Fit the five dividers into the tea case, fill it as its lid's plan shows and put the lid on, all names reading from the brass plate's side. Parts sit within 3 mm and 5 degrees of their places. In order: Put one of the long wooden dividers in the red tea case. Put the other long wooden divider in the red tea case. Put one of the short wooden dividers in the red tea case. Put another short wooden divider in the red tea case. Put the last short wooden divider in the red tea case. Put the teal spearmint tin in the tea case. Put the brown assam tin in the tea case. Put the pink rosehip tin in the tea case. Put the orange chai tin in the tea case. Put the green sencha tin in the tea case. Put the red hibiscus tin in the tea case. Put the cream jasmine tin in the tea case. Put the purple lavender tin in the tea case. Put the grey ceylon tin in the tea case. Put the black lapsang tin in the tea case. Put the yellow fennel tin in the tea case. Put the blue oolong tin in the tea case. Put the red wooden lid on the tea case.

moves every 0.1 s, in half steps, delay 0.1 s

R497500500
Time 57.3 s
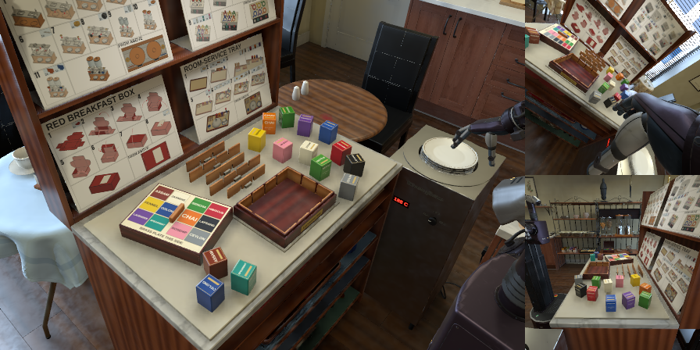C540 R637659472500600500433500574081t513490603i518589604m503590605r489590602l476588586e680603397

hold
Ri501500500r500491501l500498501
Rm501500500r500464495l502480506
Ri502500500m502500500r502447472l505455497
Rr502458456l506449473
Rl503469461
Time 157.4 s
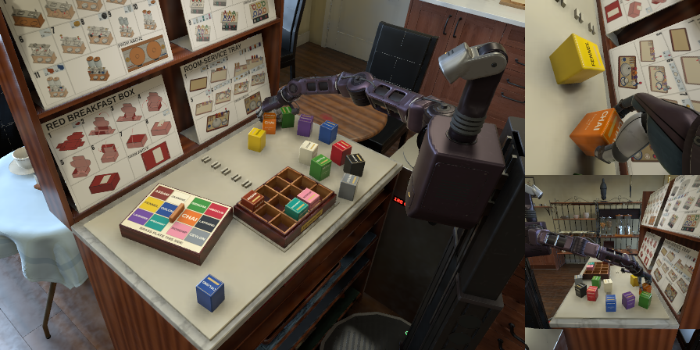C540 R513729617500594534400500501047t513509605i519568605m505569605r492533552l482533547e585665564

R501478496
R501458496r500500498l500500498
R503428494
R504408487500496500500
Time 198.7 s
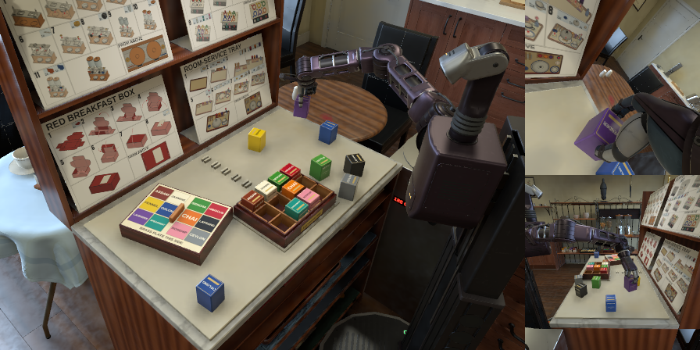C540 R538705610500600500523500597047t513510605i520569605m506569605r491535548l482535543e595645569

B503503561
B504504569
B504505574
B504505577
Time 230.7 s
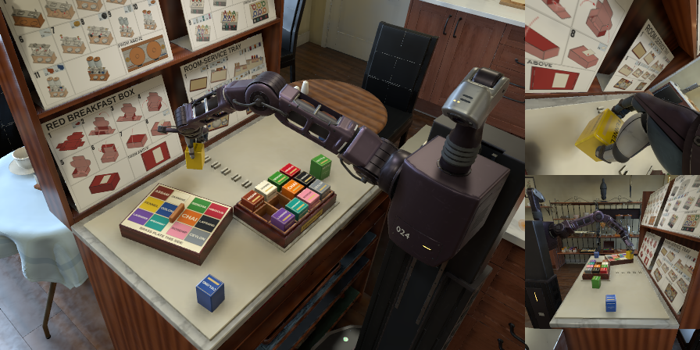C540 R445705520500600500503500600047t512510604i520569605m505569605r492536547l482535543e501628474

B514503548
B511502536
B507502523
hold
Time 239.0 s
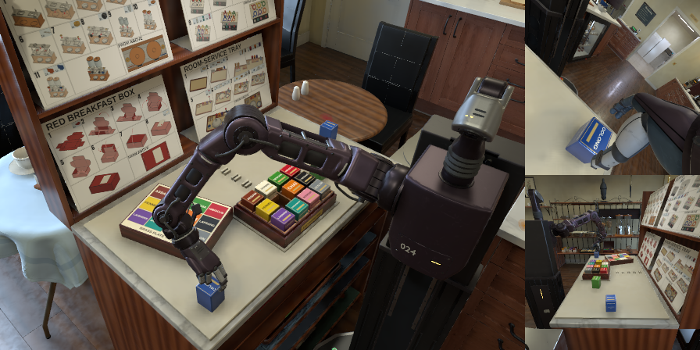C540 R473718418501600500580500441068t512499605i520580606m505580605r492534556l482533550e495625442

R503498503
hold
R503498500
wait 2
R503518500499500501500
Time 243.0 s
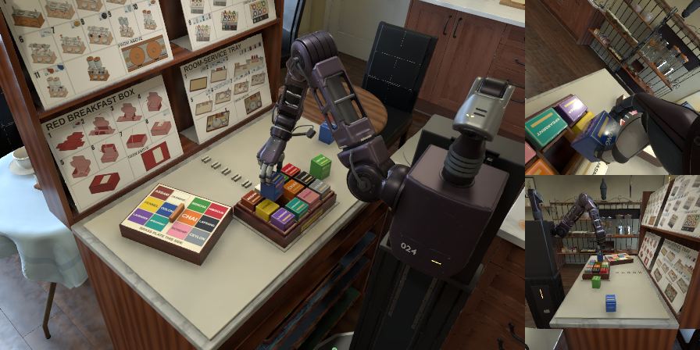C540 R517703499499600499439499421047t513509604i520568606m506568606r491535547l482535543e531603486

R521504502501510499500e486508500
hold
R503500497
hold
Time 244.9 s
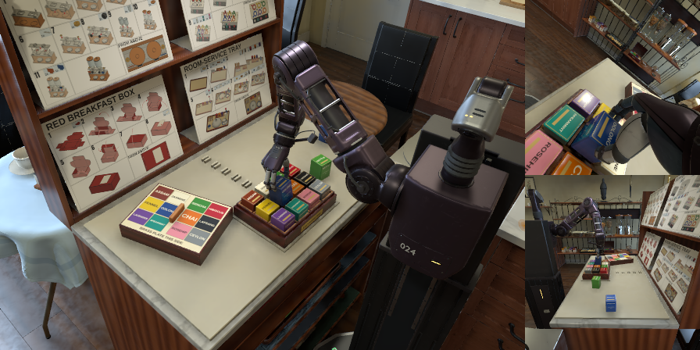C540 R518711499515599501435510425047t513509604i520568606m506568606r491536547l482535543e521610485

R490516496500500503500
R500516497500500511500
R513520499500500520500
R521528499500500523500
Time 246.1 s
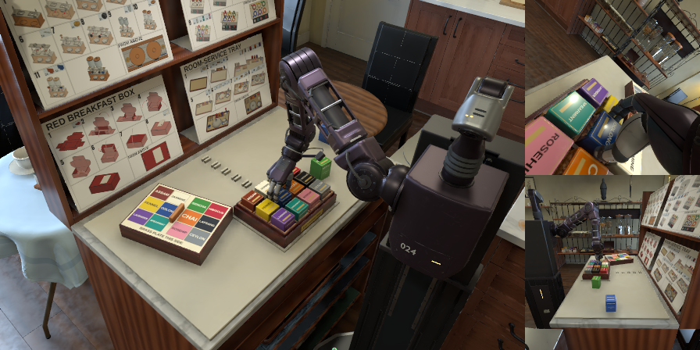C540 R520721500498600500434499425047t513509605i520568606m505568605r491536547l482535543e526617495

Rt501512499i500495500m500494499
R500496497t499500500i500499500m500499500
Rt500498500i500502500m500502500
Rt500496500i500504500m500504500
R497490497
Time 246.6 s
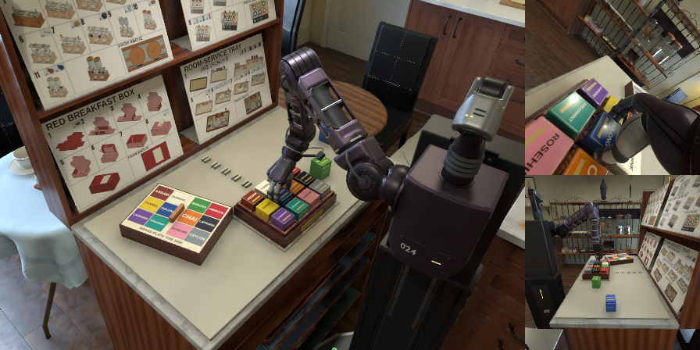C540 R520721500498600500434499425052t513506605i520570606m505570606r491536547l482535543e526617495

R490476496500498500500
R466468488500496500500t500489500i500512500m500512500r500500501l500500502
R432470482500492500500t500487499i500515499m500515500r500498505l500498504
R406482477500490500500r500499504l501497504
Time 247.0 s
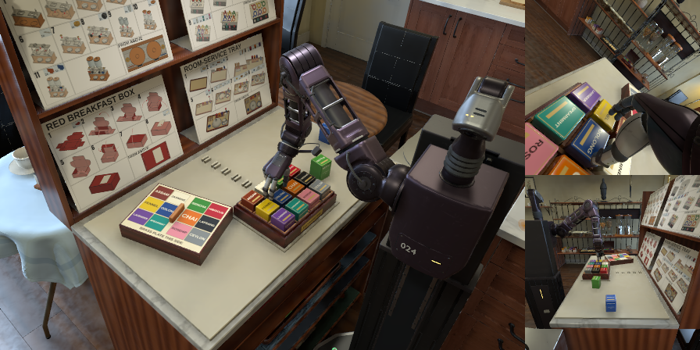C540 R510715497499600500438499422078t513494604i521585606m505584606r491535550l482534545e525612490

R389492474500488500500r500499505l501498504
R382498473500486500500r500499504l500500502
R382500473500486500500l500500502
R379500472500486500500r500500502
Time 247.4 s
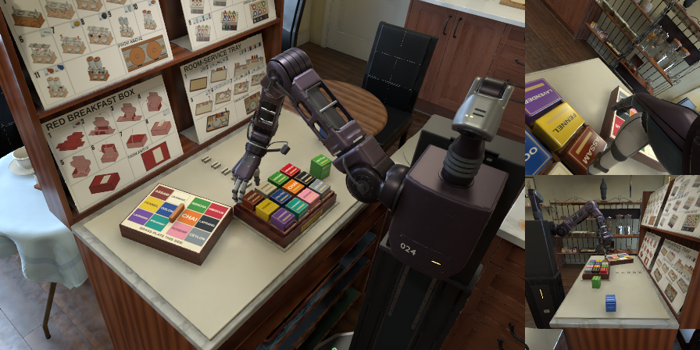C540 R489715493500600500445500417081t513491604i521587605m505587606r492534554l482533548e517615485

R382498473501488501500
R382498473501488501500r500500501l501500501
R382500473500486500500
R386502474499486501500l500500501
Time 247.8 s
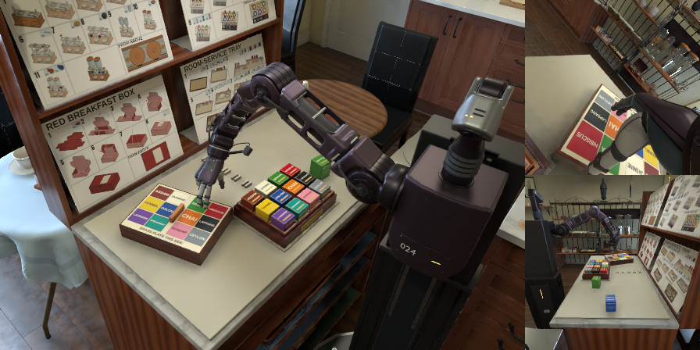C540 R463715487501600500454500411081t513491604i521587605m505587606r492534555l482533550e508624480

R393504476500488503500
R414506480501492501500
R439510486501494501500
R468508492
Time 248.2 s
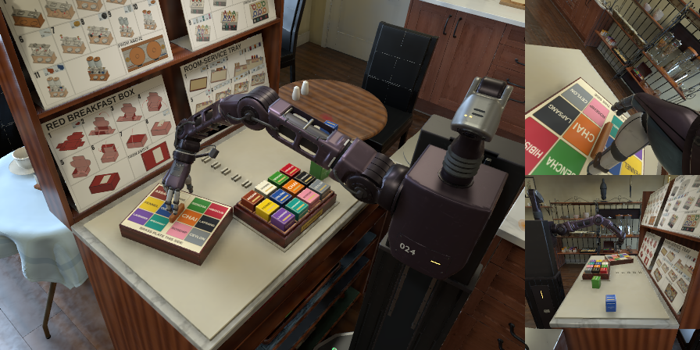C540 R445716483501600500460501408081t513491604i521587605m505587606r492534556l482533550e501638480

R489504497
hold
hold
hold
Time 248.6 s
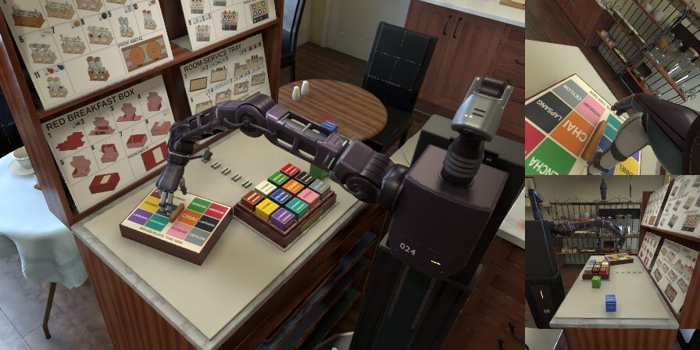C540 R443717483500600500460500408081t513491604i521587605m505587606r492534556l482533550e501640480

hold
hold
R504498499
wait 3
Ri499500500m500499500
Ri497501500m499486498
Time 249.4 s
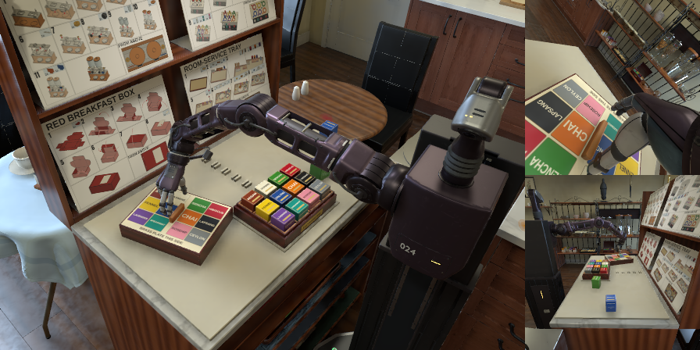C540 R443717483500600500460500408081t513491604i520587605m505586606r492534556l482533550e501640480

Rt500499500i495501500m499463487
Rt500498499i494501499m500455467
Ri495501499m501468462
Rm501487472
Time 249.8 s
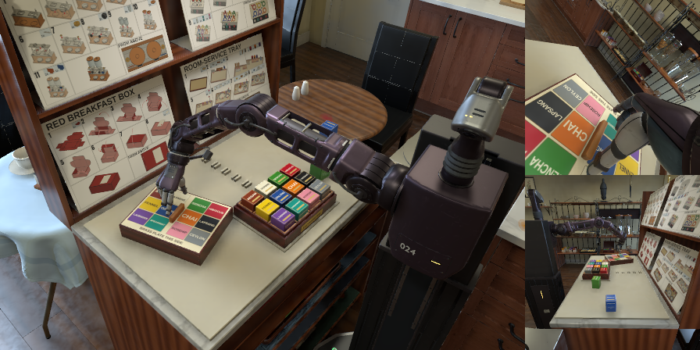C540 R443717483500600500460500408061t513490603i514586605m505539575r492534556l482533550e501640480

hold
hold
hold
hold
R503512497t499502501i500501500
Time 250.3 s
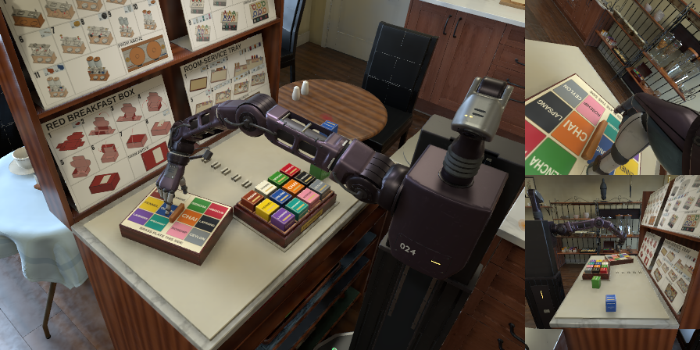C540 R443717483500600500460500408060t513489603i513587605m505536563r492534556l482533550e501640480

R500526497
R501534499
R501534499t500509501i500495501
R504530499t500513501i500489501
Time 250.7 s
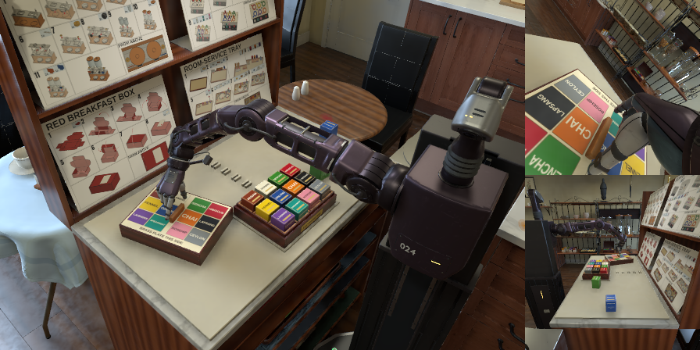C540 R443723483500600500460500408055t512493604i513586605m505536563r492534556l482533550e501645481

R503522497t500506501i500493501
R503512497t500507501i500492501m500500498r500500499l501500499
Rt501516501i501484501m500500497r500500497l501500498
Rt501524500i501478501
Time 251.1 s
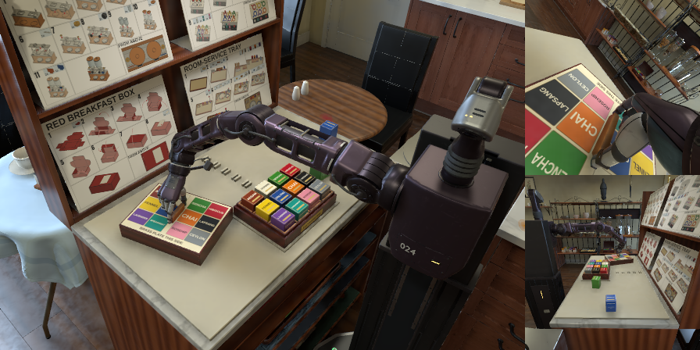C540 R443726483500600500460500408045t512500605i513578606m505536561r492534554l482533549e501648482

Rm500500497l501500498
Rt501524499i501478499r500500498l501500498
Rm500500497r500500498
Rr500500498l500500498
Rt501523499m500500497r500500498l500500498
R503498497
R503488497m500500498r500500498l500500498
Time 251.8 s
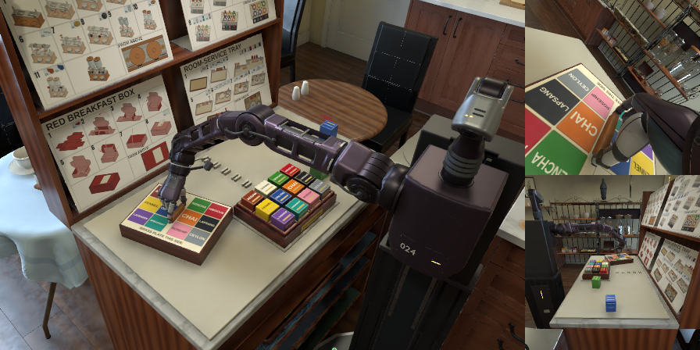C540 R443727483500600500460500408044t512501605i513578606m505536555r492533550l482533545e501648482

R503474497
R503456497m500501498r500501498l500501499
R503444497
R506430497500498500500
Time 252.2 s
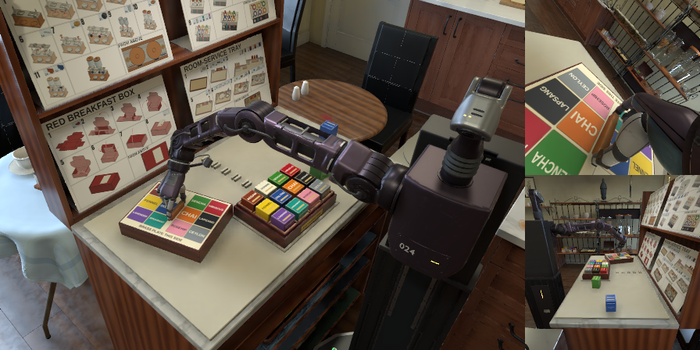C540 R443721483500600500460500408044t513501605i513578606m505537554r492534548l482533544e501642480

R510422499499496501500
R530426505500488500500
R552436511500478500500e513448493
R578454517500468500500
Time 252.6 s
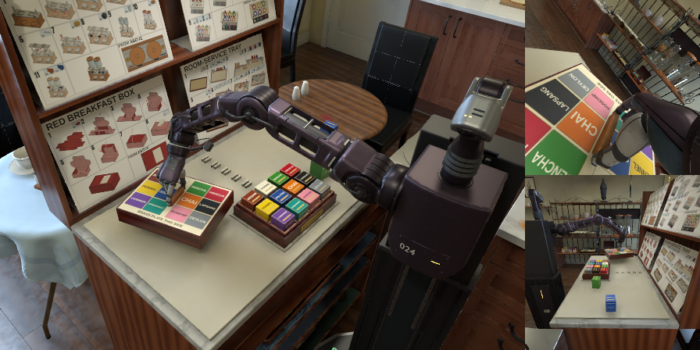C540 R447706484500600500466500406044t513501605i512578606m505537553r492534548l482534544e504629478

R593470521499460499500e531460518
R606486526500454497500e542468535
R614496529501450499500
R618498527501448499500
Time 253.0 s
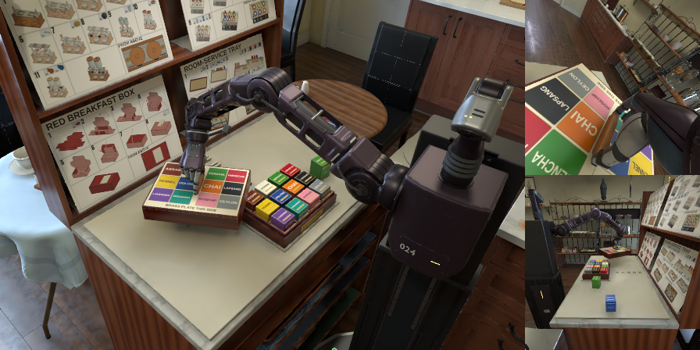C540 R466701490499600500494500400044t513501605i512578606m505537553r492534548l482534544e512620483

R618498527500448497500
R617498526500448497500
R616498527500450497500
R608498526501452499500
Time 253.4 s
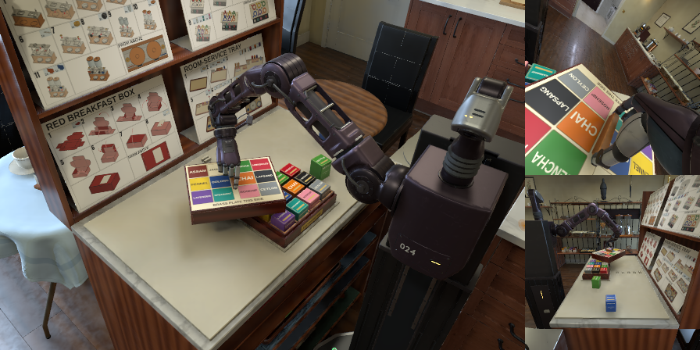C540 R490702496499600500531500405044t513501605i512578606m505537553r492534548l482534544e519613485

R597498523501456499500
R589498520500460497500
R579500518500464497500e510486496
R569500517501468499500e504490493
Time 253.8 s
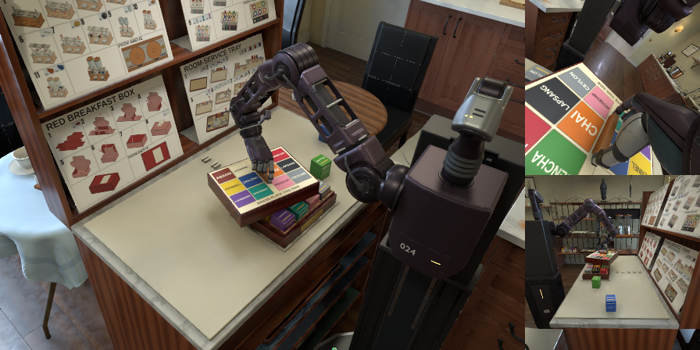C540 R510702501500600499557500418044t513501605i513578606m505537553r492534548l482534544e523608485

R561502514501472499500e504492496
R552502511501478499500
R541502508500482500500
R530506505500486500500
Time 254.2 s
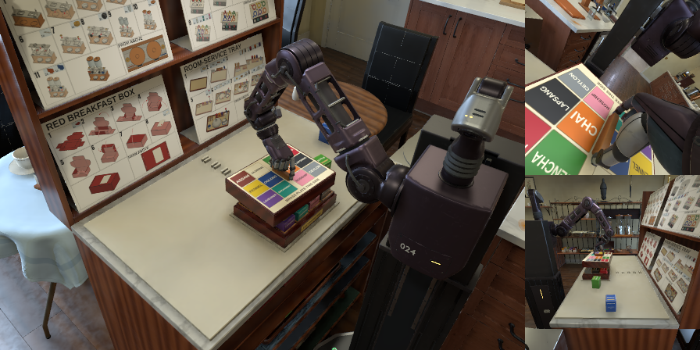C540 R522702505500600500571500430044t513501605i513578606m505537553r492534548l482534544e525606485

R521508502501490499500
hold
R503500497
R501498496500500500500
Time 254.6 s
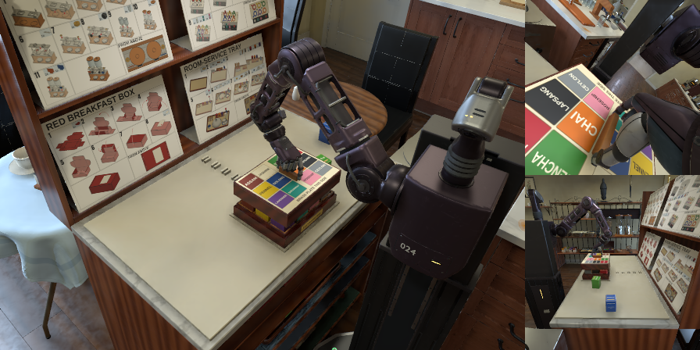C540 R525704506500600500575500434044t513501605i513578606m505537553r492534548l482534544e525607485

hold
R501498496
R500508497
R500518497
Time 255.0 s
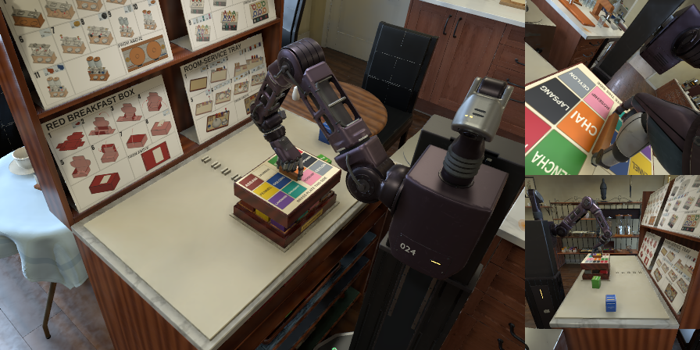C540 R526704506500600500575500434044t513501605i513578606m505537553r492534548l482534544e525607486

R500526497t500523499r500501499l500501499
R500528497
R500524497
R501518496
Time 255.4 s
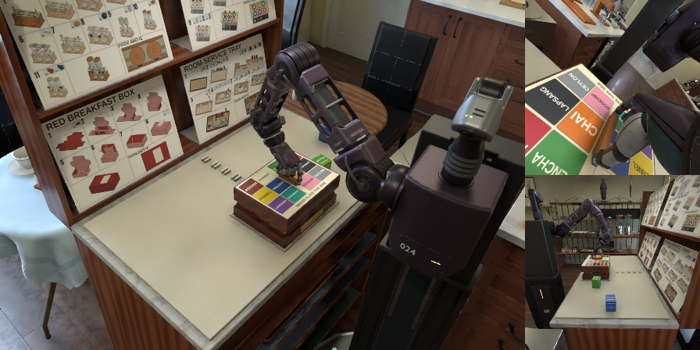C540 R525711506500600500575500434044t512501605i513578606m505537553r492535547l482535543e523612488

R501510496
hold
hold
hold
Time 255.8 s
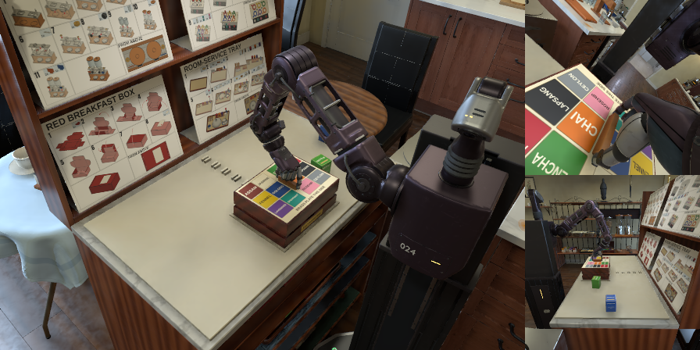C540 R525713506500600500575500434044t512501605i513578606m505537553r492535547l482535543e522613488

hold
hold
hold
R500496497
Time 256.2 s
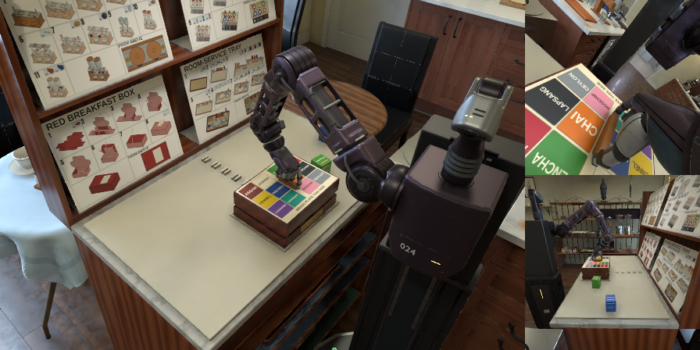C540 R525713506500600500575500434044t512501605i513578606m505537553r492535547l482535543e522613488

hold
hold
hold
R501498496499502501500
R501500496
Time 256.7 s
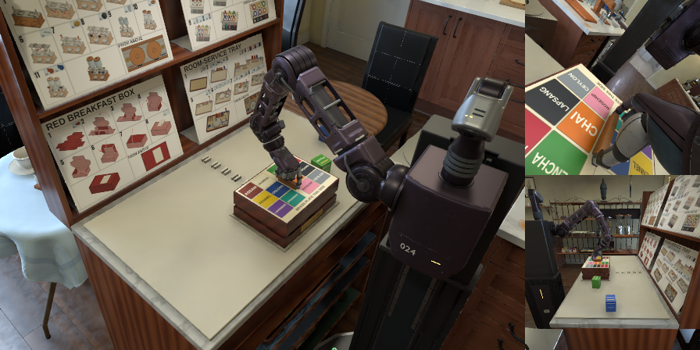C540 R525713506500600500575500434044t512501605i513578606m505537553r492535547l482535543e522613488

R500502497
R500504497
R500504497
R501504496
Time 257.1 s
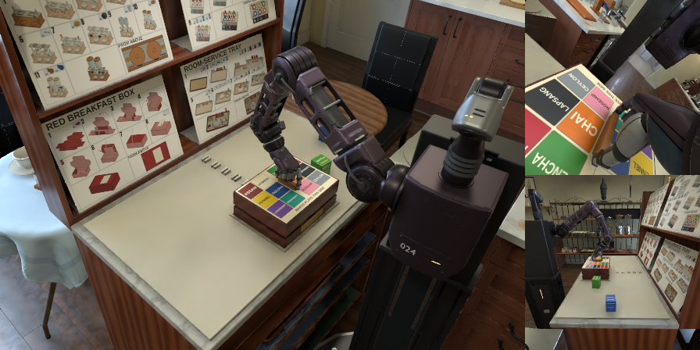C540 R525714506499600499575500434044t512501605i513578606m505537553r492535547l482535543e522614489

R501506496
R503508497
R501508499501500501500
R500508497
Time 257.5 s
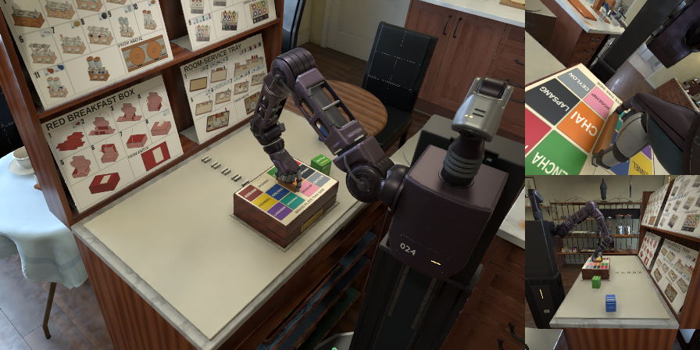C540 R525716506499600499575500434044t512501605i513578606m505537553r492535547l482535543e522615490

R501506496
hold
hold
hold
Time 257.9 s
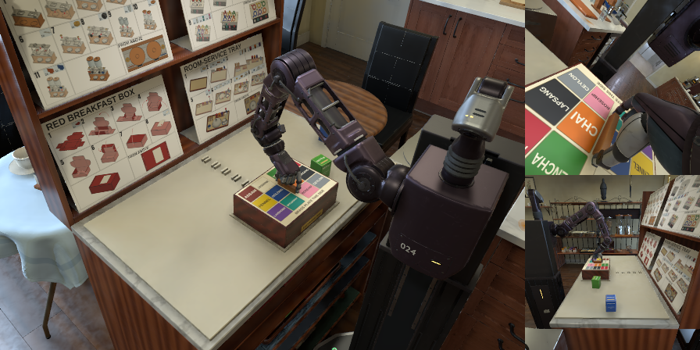C540 R525717506499600500575500434047t512499605i513579605m505537553r492535547l482535543e521615490

Rt501512501i501489501
R500500497t500499500i500499500
Rt500498500i500502500
Rt500496500i500504500
Rt500494499i500507499m500499502r500500501l500500501
R500496497i500506499m500500505r500498503l500499504
R501480496m500499506r500499505
R503460494t501498500m500500505l500499502
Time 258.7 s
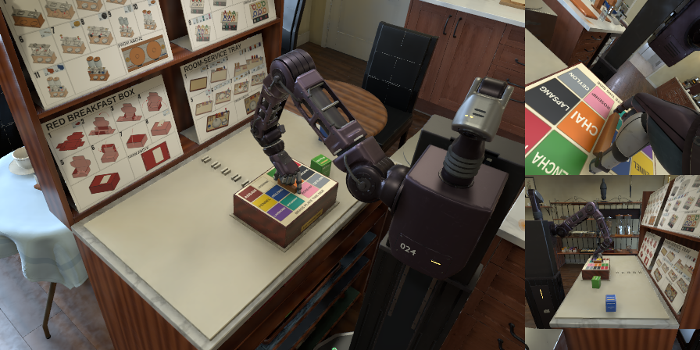C540 R525716506499600499575500434056t512493604i512586605m505537556r492534549l482534545e522614489

R512438489m500500504r500500502l501498503
R522424479m500500503r500500502l501499503
R532424469
R537430464r500500502
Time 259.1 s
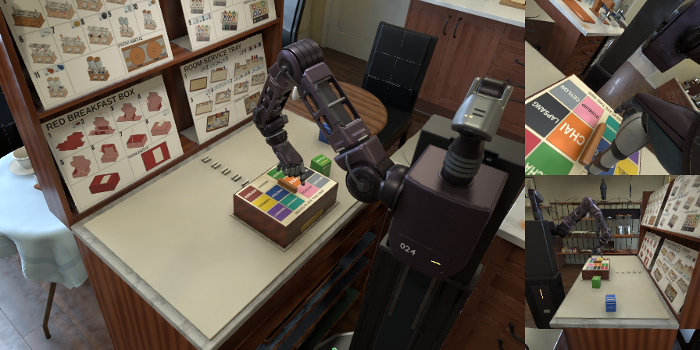C540 R528703503499600500575501434057t513492604i512587605m505536562r492534553l482532549e528602483

R535444467l500500501e519456456
R526460475r500500502e502472459
R512480486e495488477
R503492494e496498493
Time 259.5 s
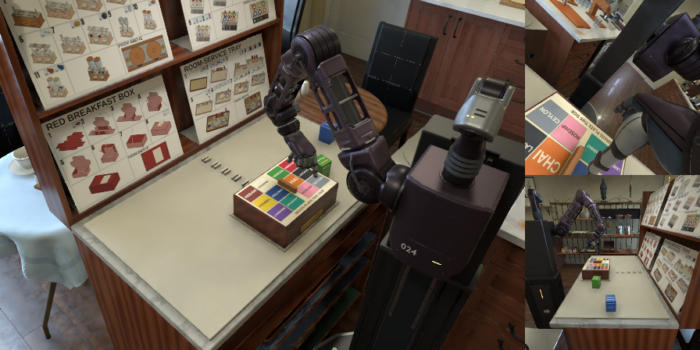C540 R535692497498600500575501434057t513492604i512587605m505536562r492534555l482532550e531595475

hold
hold
hold
hold
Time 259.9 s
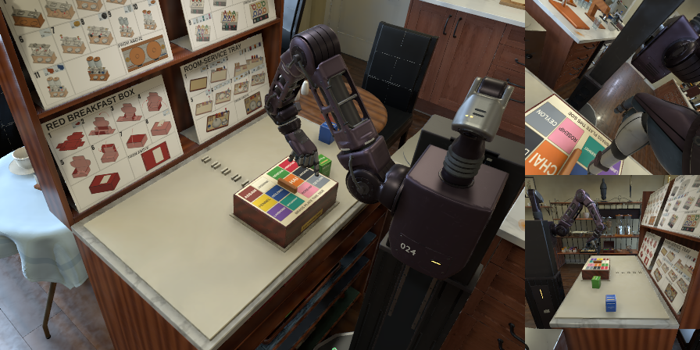C540 R535692497499600500575501434057t513492604i512587605m505536562r492534556l482532550e531595475

hold
hold
hold
hold
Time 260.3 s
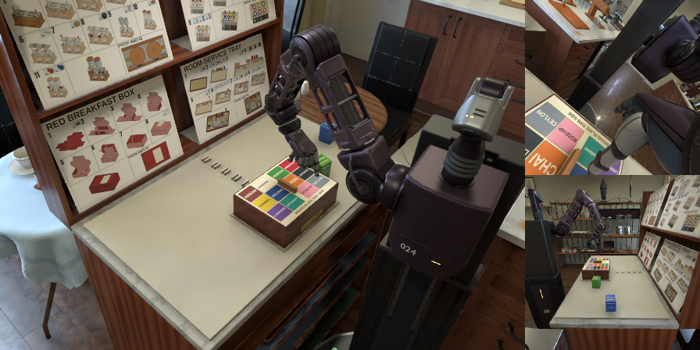C540 R535692497499600500575501434057t513492604i512587605m505536562r492534556l482532550e531595475

hold
hold
hold
hold
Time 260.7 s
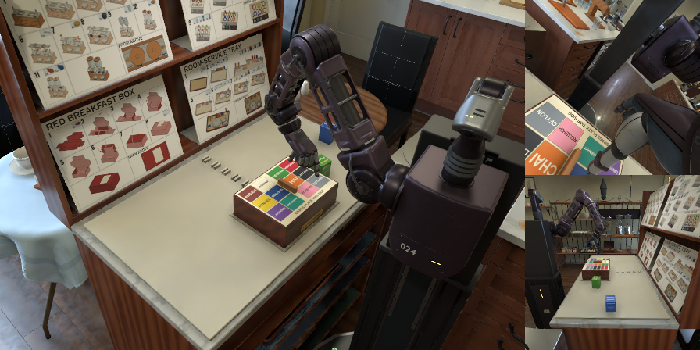C540 R535692497499600500575501434057t513492604i512587605m505536562r492534556l482532550e531595475

done
